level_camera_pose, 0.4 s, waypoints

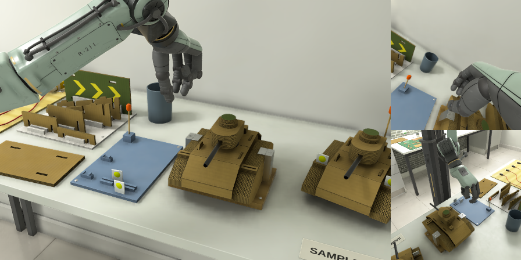R -38 331 814, 3 100 8, 47 -8 88, 25, tips 20 34 149, 31 79 150, 8 78 150, -13 49 79. Camera 1354, 1 47 88, 100 -2 0
R491583453503600508547492588025t500500500i500500500m500500500r500500500

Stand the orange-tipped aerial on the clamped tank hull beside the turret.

R470585466504600506555493584020t500504499i500499500r500500497
